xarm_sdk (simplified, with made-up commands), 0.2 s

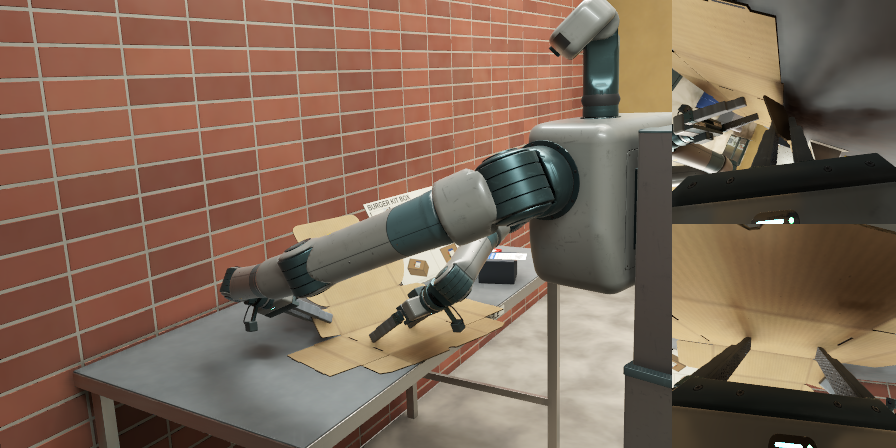R 588 33 19, 79 0 -61, -1 100 0, 120. L 711 157 53, -19 -83 -52, 90 6 -43, 19. Base. Camera -583 1151 624, 76 -62 -20, -64 -77 -6
right.set_servo_cartesian([587.7, 33.3, 19.5, -179.9, 52.1, -179.5])
right.set_gripper_position(797)
left.set_servo_cartesian([711.4, 157.0, 53.1, -140.7, 47.7, 125.1])
left.set_gripper_position(126)
base.move(0.0, 0.0, 0.0)

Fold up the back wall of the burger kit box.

right.set_servo_cartesian([586.1, 30.5, 5.1, -179.5, 50.1, -179.2])
left.set_servo_cartesian([700.5, 153.4, 57.2, -156.7, 52.4, 104.9])
left.set_gripper_position(107)
base.move(-0.1, -0.1, 0.0)
